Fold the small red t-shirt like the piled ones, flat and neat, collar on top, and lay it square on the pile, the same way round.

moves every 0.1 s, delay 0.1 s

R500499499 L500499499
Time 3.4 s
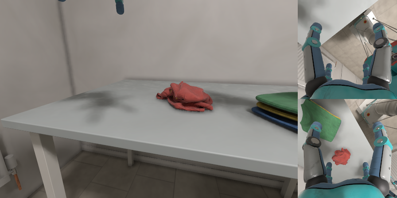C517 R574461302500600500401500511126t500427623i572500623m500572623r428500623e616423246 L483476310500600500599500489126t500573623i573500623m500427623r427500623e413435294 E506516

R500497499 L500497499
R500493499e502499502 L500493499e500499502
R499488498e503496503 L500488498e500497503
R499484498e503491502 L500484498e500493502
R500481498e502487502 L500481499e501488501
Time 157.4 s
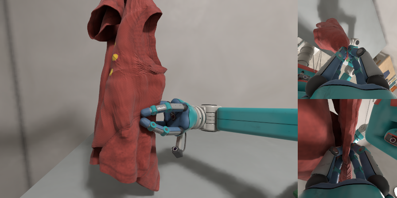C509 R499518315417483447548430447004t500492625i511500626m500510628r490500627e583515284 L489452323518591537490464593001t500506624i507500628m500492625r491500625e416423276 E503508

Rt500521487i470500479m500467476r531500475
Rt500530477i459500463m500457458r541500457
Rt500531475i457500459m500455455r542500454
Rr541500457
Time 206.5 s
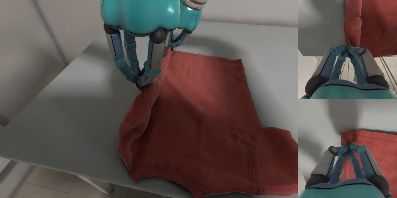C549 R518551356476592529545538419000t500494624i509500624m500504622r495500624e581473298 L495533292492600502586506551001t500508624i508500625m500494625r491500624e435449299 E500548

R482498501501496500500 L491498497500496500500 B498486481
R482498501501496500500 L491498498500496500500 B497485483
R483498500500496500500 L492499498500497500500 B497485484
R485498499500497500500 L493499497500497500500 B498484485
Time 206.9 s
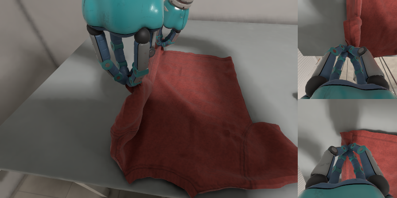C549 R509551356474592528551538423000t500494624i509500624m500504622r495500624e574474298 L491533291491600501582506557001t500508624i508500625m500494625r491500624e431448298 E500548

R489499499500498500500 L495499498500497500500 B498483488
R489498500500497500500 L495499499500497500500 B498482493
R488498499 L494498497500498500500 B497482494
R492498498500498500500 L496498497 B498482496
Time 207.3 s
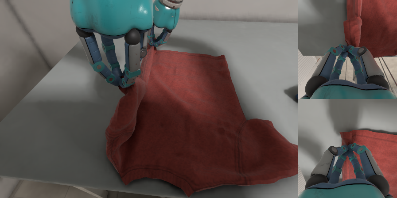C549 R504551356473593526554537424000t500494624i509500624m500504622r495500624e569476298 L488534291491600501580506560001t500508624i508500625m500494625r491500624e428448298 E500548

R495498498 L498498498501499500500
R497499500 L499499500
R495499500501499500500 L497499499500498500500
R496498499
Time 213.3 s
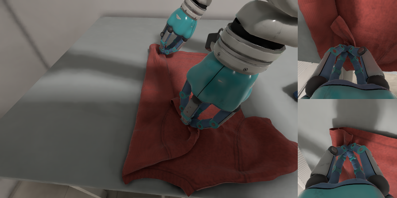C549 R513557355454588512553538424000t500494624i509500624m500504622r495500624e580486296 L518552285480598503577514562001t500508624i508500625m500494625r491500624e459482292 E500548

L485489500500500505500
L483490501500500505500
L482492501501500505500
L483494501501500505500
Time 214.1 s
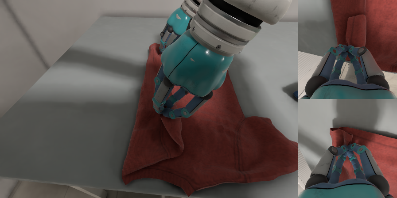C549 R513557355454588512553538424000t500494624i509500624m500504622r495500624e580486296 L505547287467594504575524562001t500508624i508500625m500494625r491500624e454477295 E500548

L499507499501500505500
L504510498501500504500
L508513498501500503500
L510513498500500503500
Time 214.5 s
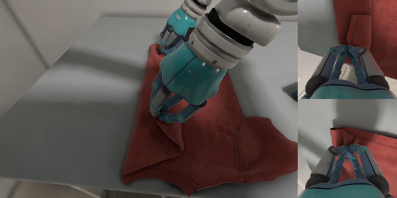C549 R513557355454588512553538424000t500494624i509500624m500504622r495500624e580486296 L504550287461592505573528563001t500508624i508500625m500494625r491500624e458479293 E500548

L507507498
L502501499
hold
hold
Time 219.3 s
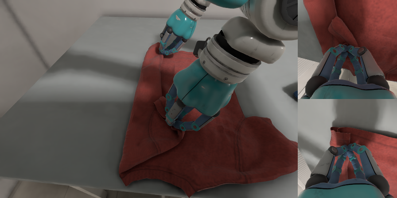C549 R513557354455588512553537424000t500494624i509500624m500504622r495500624e580486296 L512556286469595503575522563001t500508624i508500625m500494625r491500624e459483292 E500548

R494492500502501498500 L483474502500500495500
R494493500502501498500 L483475501500500496500
R494493500502500498500 L483476501499500496500
R493493499502500497500 L482477502499500496500
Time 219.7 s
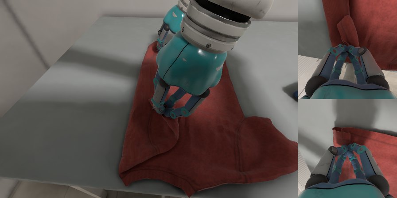C549 R511555355457589514553538424000t500494624i509500624m500504622r495500624e579484296 L506547287475597503576517563001t500508624i508500625m500494625r491500624e449477296 E500548

R491492500502501497500 L481477502499500496500
R490492500503501496500 L481477502500500497500
R490493499503501496500 L481478502500500497500e474492503
R489492499504501496500 L481479502500500497500
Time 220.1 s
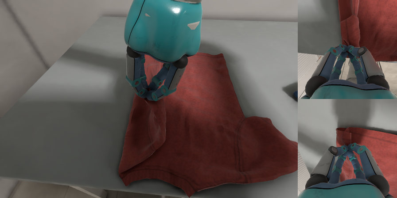C549 R507553355461591518555538425000t500494624i509500624m500504622r495500624e576480298 L498537288481598502577513562001t500508624i508500625m500494625r491500624e437472299 E500548

R489494500504501496500 L480483502499500497500
R490494500503501496500 L480488501
R494497500502501497500 L480497501
R495498500 L479503501500500502500
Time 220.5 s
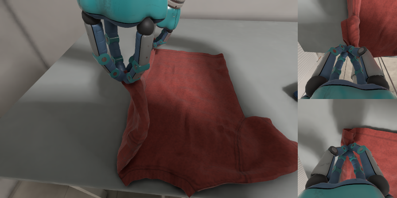C549 R503551355467592522556538426000t500494624i509500624m500504622r495500624e571477298 L490530290486599502578510562001t500508624i508500625m500494625r491500624e426469300 E500548

R496499499 L479508500500500503500
R497499499 L480511499501500504500
R498499499500500499500 L484513499501500504500
L489513499501500503500
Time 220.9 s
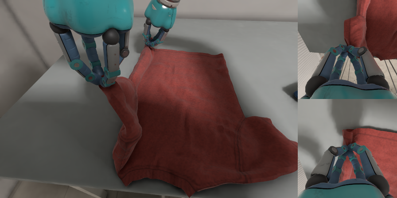C549 R501550356468592524556538426000t500494624i509500624m500504622r495500624e569477298 L480533290482598502577513562001t500508624i508500625m500494625r491500624e419470299 E500548

R501499499500500501500 L496511498500500503500
R503500499499500503500 L503509497500500504500
R507501499498499504500 L509509497501500505500
R509501499498499504500 L513509497501500505500
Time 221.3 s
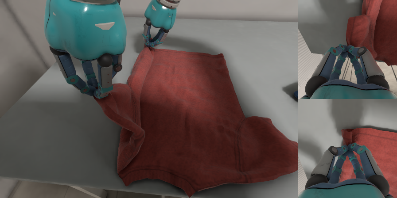C549 R501551355467592523556538426000t500494624i509500624m500504622r495500624e569477298 L478539290477597502576517562001t500508624i508500625m500494625r491500624e420472299 E500548

R509501498498499503500 L514508497501500505500
R510502498497499503500 L514509497501500504500
R510501499497499503500 L515510497501500503500
R509502499497500503500 L515511497
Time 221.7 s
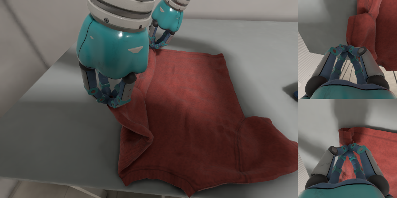C549 R505552355462591519555538426000t500494624i509500624m500504622r495500624e574480298 L483543289470595504575521563001t500508624i508500625m500494625r491500624e430475299 E500548

R509503498498500503500 L516511497500500501500
R509502499498499503500 L517512497500500501500
R508502499497499503500 L518511497501500502500
R508503499497499502500 L518510497
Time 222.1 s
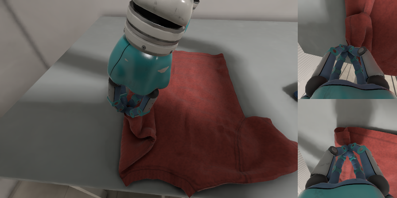C549 R509554355458589516554538425000t500494624i509500624m500504622r495500624e578482297 L490548288468595504574523563001t500508624i508500625m500494625r491500624e439479298 E500548

R507502498 L518508497
R507502498500500501500 L518507497
R507502499500500501500 L518506497
R506502499499500501500 L518505497
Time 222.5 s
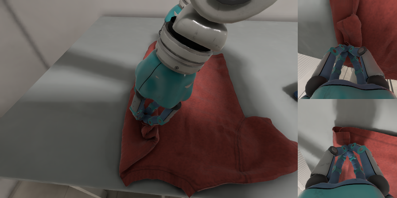C549 R512555354456589513553537424000t500494624i509500624m500504622r495500624e580484296 L498553287466594504574524563001t500508624i508500625m500494625r491500624e448482296 E500548

R505502498499500501500 L519504497
R505502498 L518503497
R503500499500500501500 L511500498
R501499499
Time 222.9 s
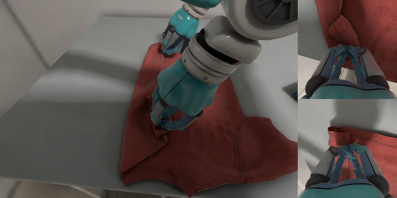C549 R514557354455588512553537424000t500494624i509500624m500504622r495500624e582486296 L506555286466594504574524563001t500508624i508500625m500494625r491500624e455484293 E500548

hold
hold
L500499499
hold
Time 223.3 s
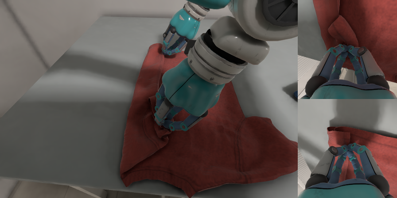C549 R515557354454588512553538424000t500494624i509500624m500504622r495500624e582486295 L507555286466594504574524563001t500508624i508500625m500494625r491500624e456484293 E500548

L501499499
L507497499499500498500
L513496499499500495500
L515496499500500494500
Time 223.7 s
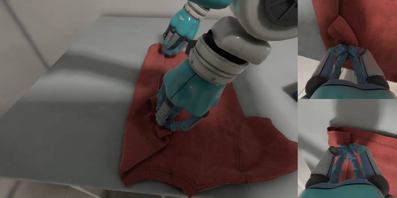C549 R515557354454588512553538424000t500494624i509500624m500504622r495500624e582486295 L508555286468595504574523563001t500508624i508500625m500494625r491500624e456484293 E500548

L514497499500500494500
L514498499499500493500
L513499499499500493500
L512500499500500495500
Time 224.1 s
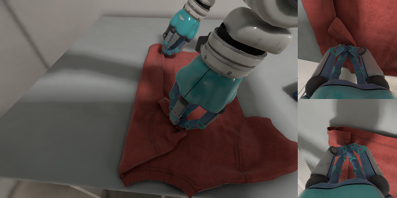C549 R515557354454588512553538424000t500494624i509500624m500504622r495500624e582486295 L515554286477597503576517563001t500508624i508500625m500494625r491500624e457485292 E500548

L512501498500500495500
L512503498500500495500
L510503498500500496500
L505502499
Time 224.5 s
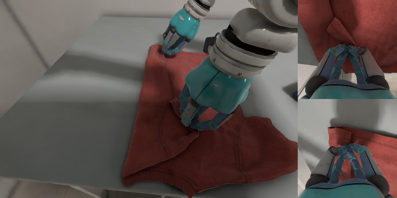C549 R515557354454588512553538424000t500494624i509500624m500504622r495500624e582486295 L519555286483599502577512562001t500508624i508500625m500494625r491500624e458486291 E500548

L501500499500500499500
L500499499
hold
hold
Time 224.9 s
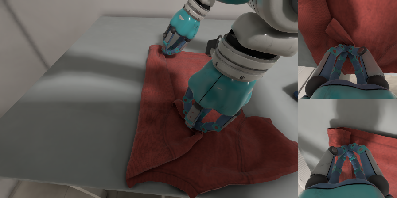C549 R515557354454588512553538424000t500494624i509500624m500504622r495500624e582486295 L521556285486599502578510562001t500508624i508500625m500494625r491500624e459487291 E500548

R497496500501500499500 L491489500
R494494500502500498500 L482479501
R492493500502501498500 L478475503
R492494499502501498500 L478476502
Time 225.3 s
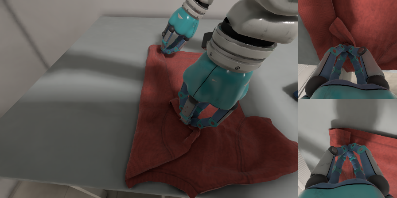C549 R513556354456589513553538424000t500494624i509500624m500504622r495500624e581485296 L518552286487599502578509562001t500508624i508500625m500494625r491500624e455484293 E500548

R493493500502500498500 L479477502
R491493500502500498500 L478478502
R490493500503501497500 L478477502499500499500
R489492500503501496500 L479477502499500498500
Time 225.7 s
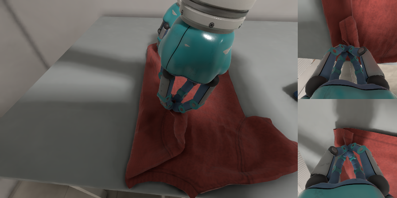C549 R510554355458589516554538425000t500494624i509500624m500504622r495500624e579482297 L508543287487599502578509562001t500508624i508500625m500494625r491500624e445478297 E500548

R488492500503501496500 L479477502500500497500
R487492500504501496500 L479478502500500497500
R488494499504501496500 L478483502499500497500
R489495500504501497500 L478489502499500497500
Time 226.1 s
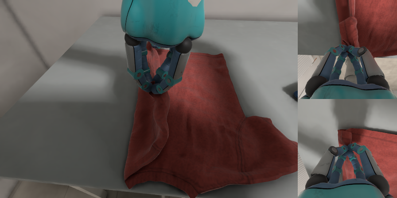C549 R505551355464591521555539426000t500494624i509500624m500504622r495500624e574479298 L499533288491600502578506562001t500508624i508500625m500494625r491500624e433473299 E500548

R491497499503501498500 L477497502500500497500
R492498500502501499500 L477505502500500498500
R492500499 L477512502499500498500
R493501499502500500500 L477517502499500497500
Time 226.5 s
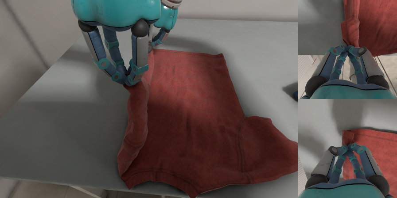C549 R501550356467591525555540427000t500494624i509500624m500504622r495500624e570477299 L489532290495600501578503562001t500508624i508500625m500494625r491500624e421473299 E500548

R494500500 L477518501500500497500
R494500499502500499500 L477518501500500497500
R493501499 L478517501
R493502499502501500500 L478517501
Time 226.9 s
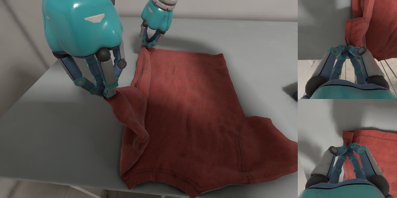C549 R498551356468591528555541428000t500494624i509500624m500504622r495500624e567477298 L480540291500600500578500562001t500508624i508500625m500494625r491500624e408478296 E500548

R494502500 L478517502
R494502499501500500500 L479516502
R495502499501500500500 L483512501
R497502499502500500500 L489508500
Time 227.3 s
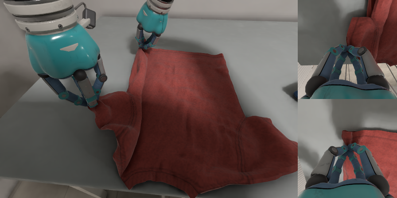C549 R495553356468590529555543428000t500494624i509500624m500504622r495500624e564478298 L470548292500600500578500562001t500508624i508500625m500494625r491500624e399481292 E500548

R500500499501500500500 L498501499501500503500
R501498499499500500500 L505495498501500505500
R503496499 L512490497501500506500
R504495499499500500500 L516488496501500506500
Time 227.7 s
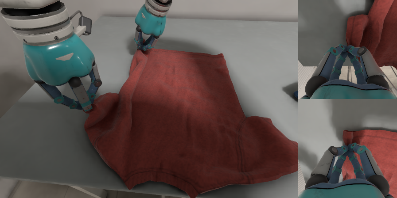C549 R495553356468590530555543428000t500494624i509500624m500504622r495500624e564479298 L468549292496600500578502562001t500508624i508500625m500494625r491500624e399481292 E500548

R505495500499500500500 L518487495501500506500
R505495499498499500500 L519486495501500507500
R506495499 L520486495501500508500
R507495499499500500500 L521486495501500508500
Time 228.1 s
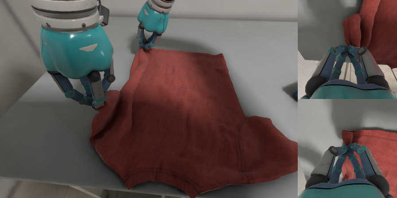C549 R497552356468591528555542428000t500494624i509500624m500504622r495500624e565478298 L475544290487599502578509562001t500508624i508500625m500494625r491500624e412479296 E500548

R508495499498500500500 L521488495501500509500
R509496499498500501500 L521491495501500509500
R510498499498499502500 L520497496501500507500
R511500498497499503500 L518503496501500505500
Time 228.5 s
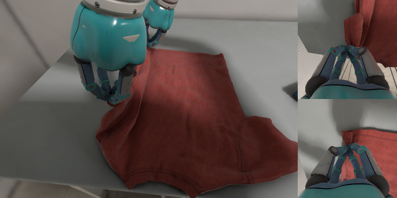C549 R500551356468591526555540427000t500494624i509500624m500504622r495500624e569477298 L484540289474597503576519562001t500508624i508500625m500494625r491500624e428476299 E500548

R511502498497499503500 L515508497501500505500
R511503498497499504500 L515512497501500505500
R513504498497499504500 L515513497501500504500
R513503498497499504500 L515513497501500504500
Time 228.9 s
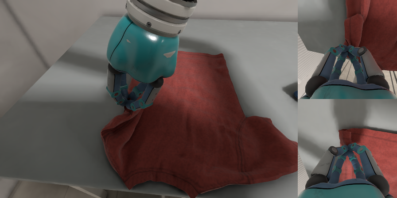C549 R504552355464591522555540426000t500494624i509500624m500504622r495500624e574479298 L490542288467594504574523563001t500508624i508500625m500494625r491500624e439478298 E500548

R512503498497499503500 L515512497
R511504498497499502500 L516512497500500502500
R512504499497500502500 L516512498
R513504499497500503500 L516512498501500501500
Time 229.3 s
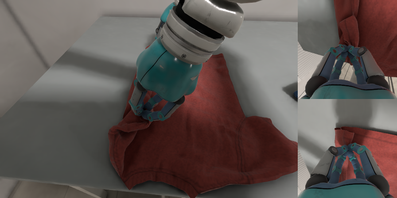C549 R510554354458589516554539425000t500494624i509500624m500504622r495500624e579482297 L498549287462592504573527563001t500508624i508500625m500494625r491500624e449482296 E500548

R513505498497499503500 L516511497501500501500
R511505498498499502500 L515511497
R507502499499500501500 L509506498500500501500
R502499499499500501500 L503501499
